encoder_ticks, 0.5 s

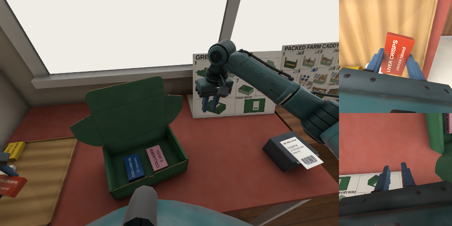R joints 65 35 -57 85 68 -104 35, 525 -217 171, -1 0 -100, -10 99 1, 26. L joints 88 85 -109 106 84 -70 98, 362 449 90, -1 0 -100, -97 25 1, 51. Torso joints 439. Base. Head -8 44. Camera 110 -11 571, 71 -10 -70, -14 -99 0
2785,2449,1395,3010,2821,860,2444,26,3044,3013,807,3250,3001,1255,3160,51,439,0,0,2048,1959,2552

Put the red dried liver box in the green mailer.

2785,2450,1395,3011,2821,860,2444,26,3083,2903,795,3422,2963,1212,3263,42,439,0,0,2048,1959,2552
